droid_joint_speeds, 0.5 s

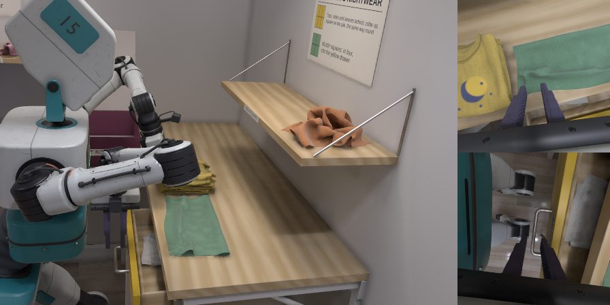R joints 110 16 -103 139 -82 71 -149, 215 -52 776, 0 0 -100, 100 -3 0, 28. L joints 125 39 -103 130 -83 78 -98, 387 116 892, 34 -4 -94, -12 -99 0, 30. Torso joints 207. Base. Camera 185 -1171 1504, 27 89 -36, 96 -25 9

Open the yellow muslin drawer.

[-0.22, -0.12, -0.29, -0.04, -0.42, -0.09, 0.10, 0.80, 0.00, 0.00, 0.00, 0.00, 0.00, 0.00, 0.00, 0.77, 0.000, 0.000, 0.000, 0.000]
